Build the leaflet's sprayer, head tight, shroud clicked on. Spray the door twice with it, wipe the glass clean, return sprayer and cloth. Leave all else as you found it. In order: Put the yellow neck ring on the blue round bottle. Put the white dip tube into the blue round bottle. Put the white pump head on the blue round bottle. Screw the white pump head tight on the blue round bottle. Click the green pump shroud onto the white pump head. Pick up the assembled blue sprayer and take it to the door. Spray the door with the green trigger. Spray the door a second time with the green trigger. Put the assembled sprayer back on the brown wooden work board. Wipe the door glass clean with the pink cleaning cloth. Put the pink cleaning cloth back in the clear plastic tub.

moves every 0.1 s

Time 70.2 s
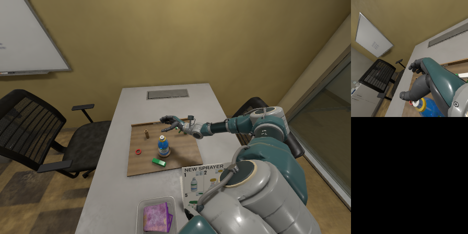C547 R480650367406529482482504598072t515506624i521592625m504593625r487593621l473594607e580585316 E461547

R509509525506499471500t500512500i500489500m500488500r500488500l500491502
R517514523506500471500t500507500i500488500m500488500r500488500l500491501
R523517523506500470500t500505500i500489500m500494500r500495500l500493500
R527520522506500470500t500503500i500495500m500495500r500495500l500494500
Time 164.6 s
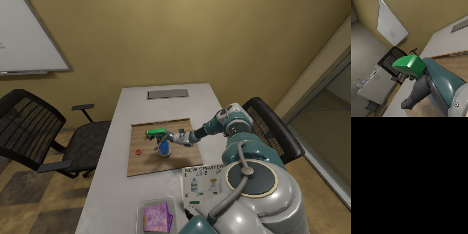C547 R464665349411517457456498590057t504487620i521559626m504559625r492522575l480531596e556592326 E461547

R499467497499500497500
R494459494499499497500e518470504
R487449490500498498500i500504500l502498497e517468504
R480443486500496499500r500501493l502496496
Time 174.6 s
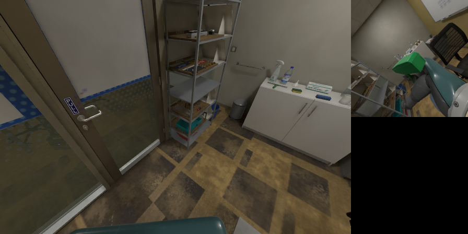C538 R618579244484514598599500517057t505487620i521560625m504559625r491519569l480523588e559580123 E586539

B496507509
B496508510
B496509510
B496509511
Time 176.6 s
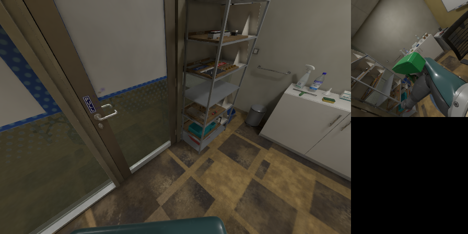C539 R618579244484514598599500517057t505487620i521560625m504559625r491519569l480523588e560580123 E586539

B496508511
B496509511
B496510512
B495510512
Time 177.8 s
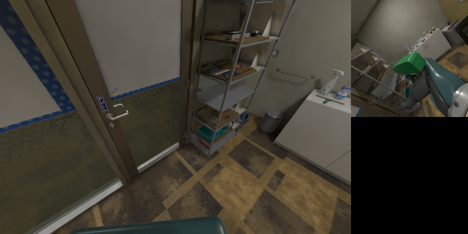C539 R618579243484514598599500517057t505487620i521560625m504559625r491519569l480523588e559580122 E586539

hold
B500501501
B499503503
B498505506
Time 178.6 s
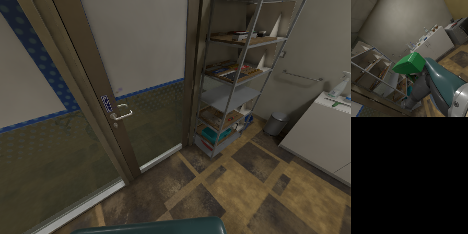C539 R618579244484514598599500517057t505487620i521560625m504559625r491519569l480523588e559580122 E586539

B495510512
B496510512
B495510512
B496510511
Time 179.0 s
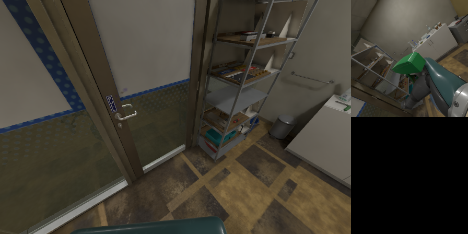C539 R618579243484514598599500517057t505487620i521560625m504559625r491519569l480523588e560580122 E586539

B496509511
B496508510
B496507509
B497506507
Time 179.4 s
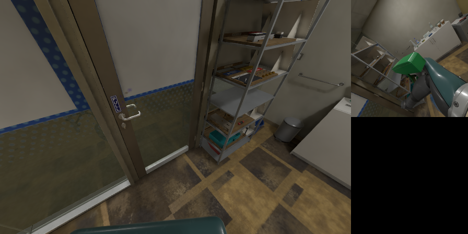C539 R618579243484514598599500517057t505487620i521560625m504559625r491519569l480523588e560580122 E586539

B498504506
B499503504
hold
hold
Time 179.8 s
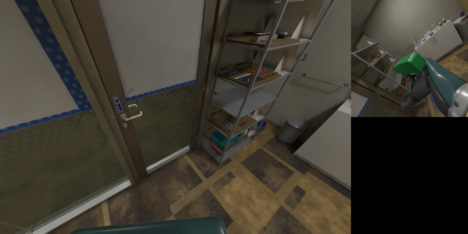C539 R618579243484514598599500517057t505487620i521560625m504559625r491519569l480523588e560580123 E586539

B499502502
B498504505
B497506507
B497507508
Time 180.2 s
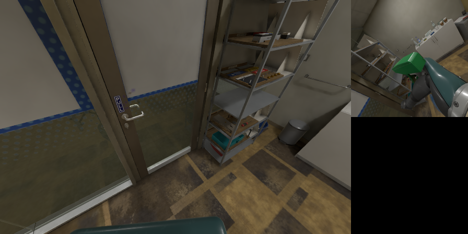C539 R618579244484514598599500517057t505487620i521560625m504559625r491519569l480523588e560580123 E586539

B497508509
B496509511
B495509512
B495510512
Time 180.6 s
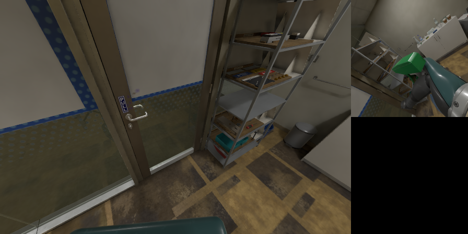C539 R618579243484514598599500517057t505487620i521560625m504559625r491519569l480523588e559580122 E586539

B496510512
B496510512
B496509512
B496508510
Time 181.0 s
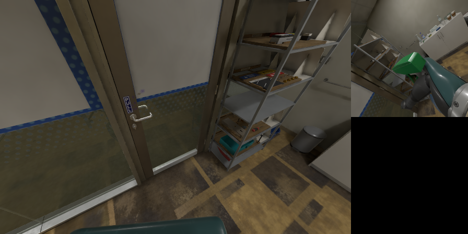C539 R618579243484514598599500517057t505487620i521560625m504559625r491519569l480523588e559580122 E586539

B496507509
B497506507
B498505506
B499504504
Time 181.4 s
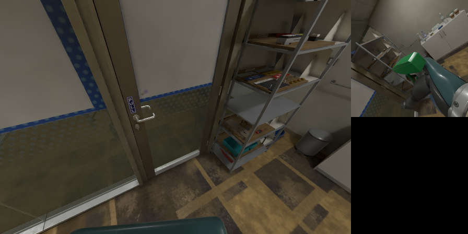C539 R618579243484514598599500517057t505487620i521560625m504559625r491519569l480523588e560580123 E586539

hold
B499501501
B499501502
B498503504
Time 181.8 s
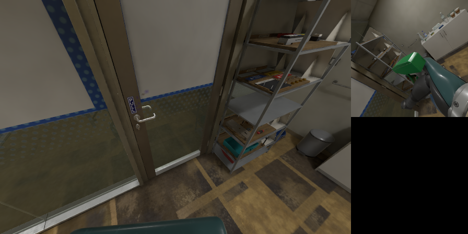C539 R618579243484514598599500517057t505487620i521560625m504559625r491519569l480523588e559580123 E586539

B498505506
B497507508
B497508510
B496509511
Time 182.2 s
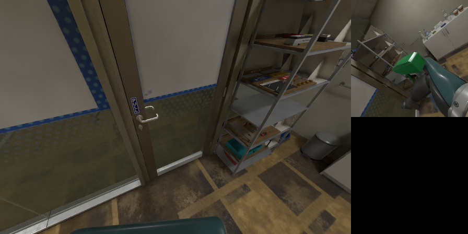C539 R618579244484514598599500517057t505487620i521560625m504559625r491519569l480523588e560580122 E586539

B496509511
B495510511
B495510512
B495510512
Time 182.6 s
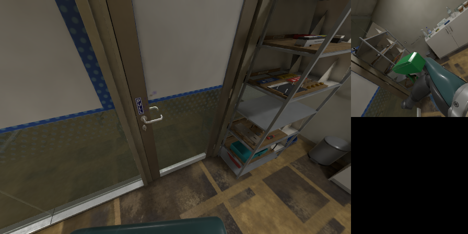C539 R618579243484514598599500517057t505487620i521560625m504559625r491519569l480523588e559580122 E586539

B496509512
B496509511
B497508510
B497507508
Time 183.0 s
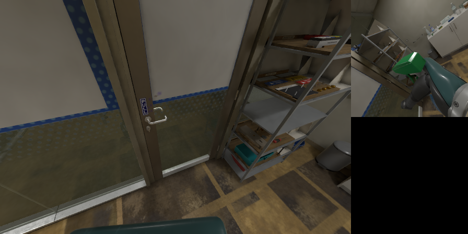C539 R618579243484514598599500517057t505487620i521560625m504559625r491519569l480523588e560580122 E586539

B498505506
B498504504
B499502503
hold
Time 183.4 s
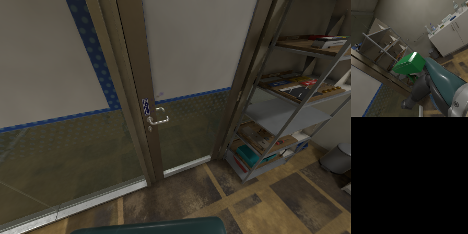C539 R618579243484514598599500517057t505487620i521560625m504559625r491519569l480523588e560580123 E586539

B499501502
B499502503
B498504505
B497506507
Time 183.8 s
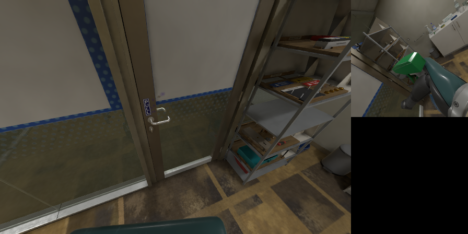C538 R618579244484514598599500517057t505487620i521560625m504559625r491519569l480523588e559580123 E586539

B496508509
B496509510
B496509511
B496510512
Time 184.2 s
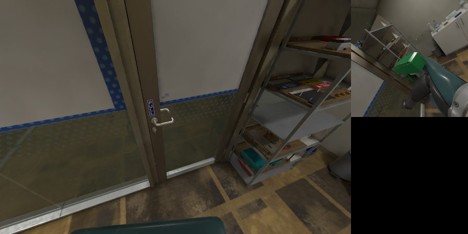C539 R618579244483514598599500517057t505487620i521560625m504559625r491519569l480523588e560580122 E586539

B496510512
B496510512
B495509512
B495509511
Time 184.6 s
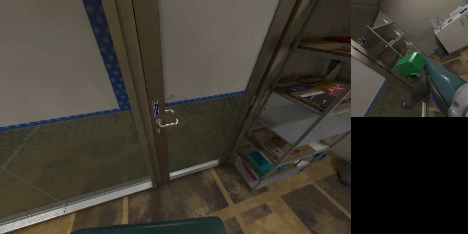C539 R618579243484514598599500517057t505487620i521560625m504559625r491519569l480523588e559580122 E586539

B496508510
B497507508
B498506507
B498505505
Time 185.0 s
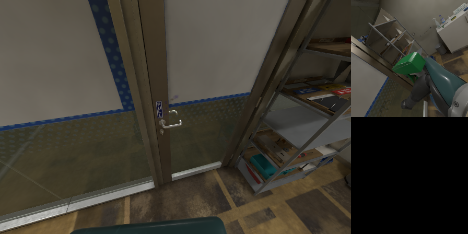C539 R618579243484514598599500517057t505487620i521560625m504559625r491519569l480523588e560580123 E586539

B499503504
hold
hold
B499501501
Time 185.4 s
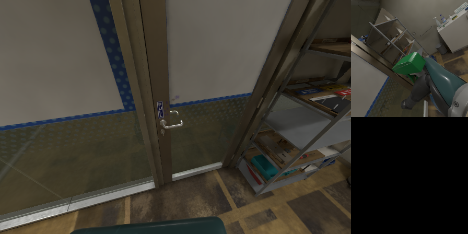C539 R618579243484514598599500517057t505487620i521560625m504559625r491519569l480523588e560580123 E586539

B499502502
B499503504
B499504504
B498505505
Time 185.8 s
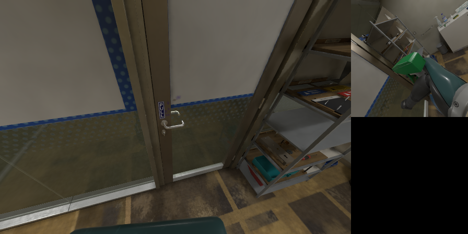C539 R618579244484514598599500517057t505487620i521560625m504559625r491519569l480523588e560580123 E586539

B497505506
B497506508
B497507509
B497508509
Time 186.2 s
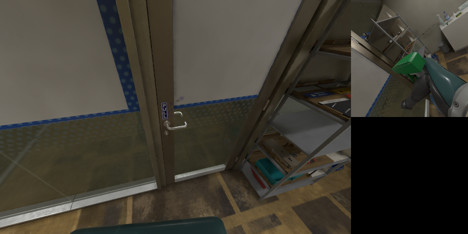C539 R618579244484514598599500517057t505487620i521560625m504559625r491519569l480523588e560580123 E586539

B496508510
B496509511
B495509512
B495510512
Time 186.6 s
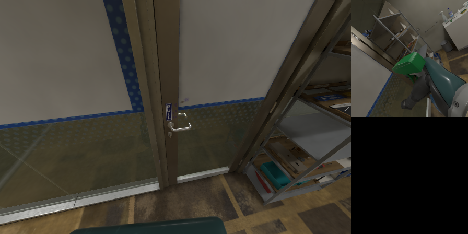C539 R618579243484514598599500517057t505487620i521560625m504559625r491519569l480523588e559580122 E586539

B495511513
B495512514
B494512515
B494513516
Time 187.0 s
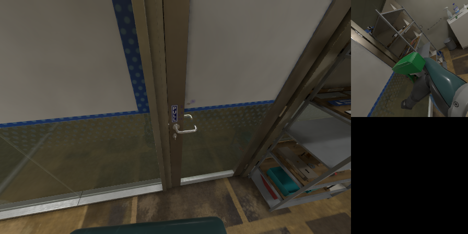C539 R618579244484514598599500517057t505487620i521560625m504559625r491519569l480523588e559580122 E586539

B494514517
B494514517
B493514517
B493514518
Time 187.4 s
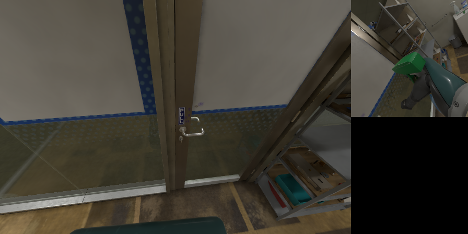C539 R618579243484514598599500517057t505487620i521560625m504559625r491519569l480523588e560580123 E586539

B493515519
B493516519
B492516519
B492516520
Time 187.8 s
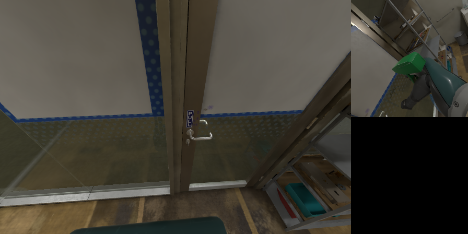C539 R618579243484514598599500517057t505487620i521560625m504559625r491519569l480523588e559580122 E586539

B492517521
B492517521
B492517520
B492517521
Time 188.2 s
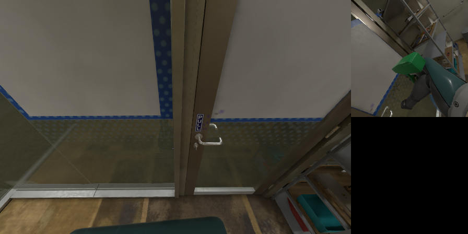C539 R618579243484514598599500517057t505487620i521560625m504559625r491519569l480523588e559580121 E586539

B492517521
B492517521
B492517521
B492518521
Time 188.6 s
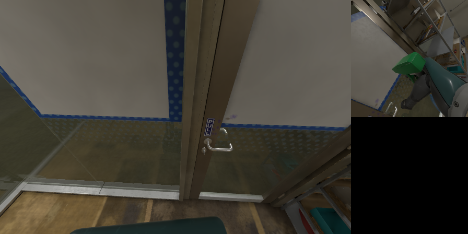C539 R618579243484514598599500517057t505487620i521560625m504559625r491519569l480523588e559580122 E586539

B492518521
B492518521
B492517521
B492517521
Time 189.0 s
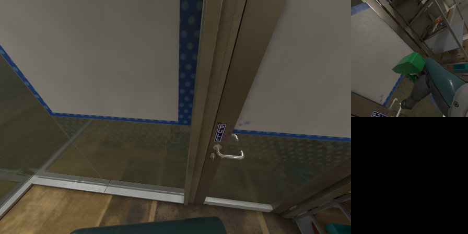C539 R618579243484514598599500517057t505487620i521560625m504559625r491519569l480523588e559580121 E586539

B492516521
B492516520
B492516520
B492517520
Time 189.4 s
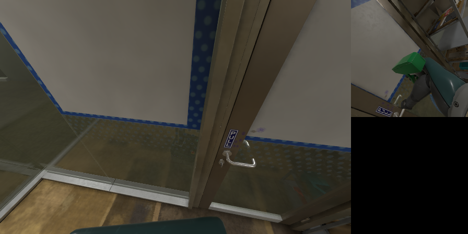C539 R618579243484514598599500517057t505487620i521560625m504559625r491519569l480523588e560580123 E586539

B493516520
B493515519
B493515518
B493515517
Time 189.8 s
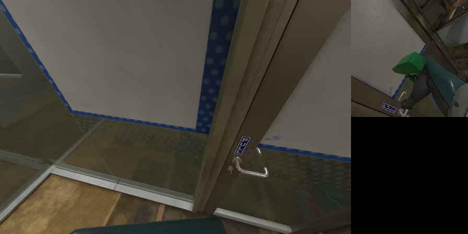C539 R618579243484514598599500517057t505487620i521560625m504559625r491519569l480523588e559580122 E586539

B494514517
B494513516
B494513516
B494513515
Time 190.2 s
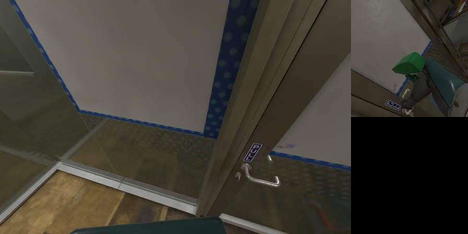C539 R618579243484514598599500517057t505487620i521560625m504559625r491519569l480523588e559580122 E586539

B494512515
B494511514
B495510513
B496510512
